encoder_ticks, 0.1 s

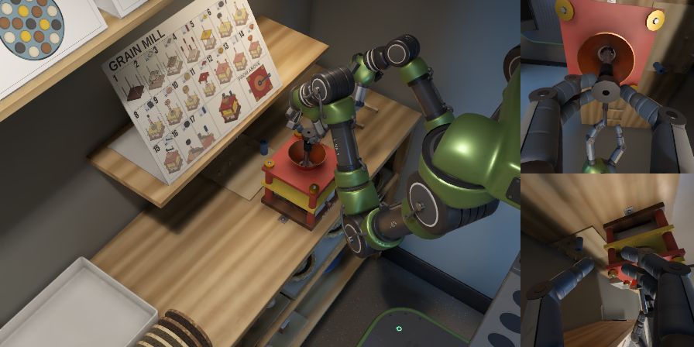R joints 15 4 125 23 -81 -155, 535 -214 191, 20 55 -81, -94 34 0, 33, tips 0 -26 145, 12 25 146, -12 25 147. L joints -29 22 122 -12 -105 -155, 509 -12 263, 0 -16 -99, 100 0 0, 26, tips 0 22 145, 12 -20 146, -12 -22 146. Torso joints 639. Base. Camera -57 991 1427, 38 -53 -76, -81 -59 1
2219,2089,3468,2314,1122,288,33,0,-26,145,12,25,146,-12,25,147,1721,2299,3439,1912,858,287,26,0,22,145,12,-20,146,-12,-22,146,639,0,0,2048

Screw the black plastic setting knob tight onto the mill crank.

2218,2090,3467,2313,1122,288,34,0,-26,145,12,25,146,-12,25,146,1725,2294,3442,1915,860,285,11,0,13,142,12,-14,144,-12,-13,144,639,0,0,2048
